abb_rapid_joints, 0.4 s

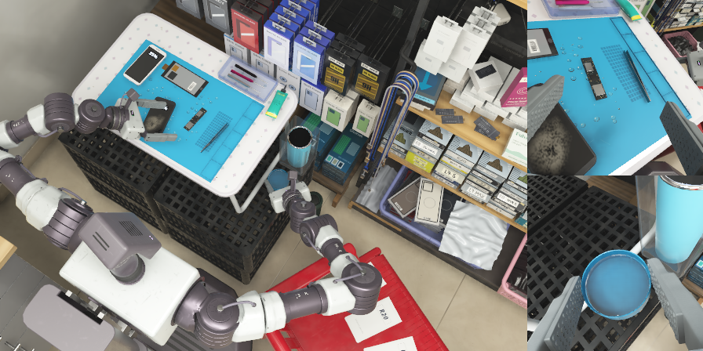R joints 72 45 -108 104 -8 -14 -104, 560 -70 623, 47 64 -61, 80 -59 0, 65. L joints 16 79 -6 135 -48 -4 -80, 471 248 831, 61 -56 -56, -61 -78 11, 104. Torso joints 505. Camera -63 -432 2473, 31 20 -93, 54 -84 -1
T_ROB_R: MoveAbsJ [72.1,45.2,-108.3,104.1,-7.8,-13.9,-104.3], vmax, fine, tool0;
T_ROB_R: g_MoveTo 64.6;
T_ROB_L: MoveAbsJ [15.8,79.2,-6.0,135.2,-48.5,-4.3,-79.9], vmax, fine, tool0;
T_ROB_L: g_MoveTo 104.0;
Set_torso [505.3];

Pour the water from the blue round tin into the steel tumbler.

T_ROB_R: MoveAbsJ [83.2,45.0,-106.6,99.1,-18.4,2.4,-102.3], vmax, fine, tool0;
T_ROB_R: g_MoveTo 60.8;
T_ROB_L: MoveAbsJ [16.0,79.2,-6.1,135.2,-48.6,-4.2,-79.8], vmax, fine, tool0;
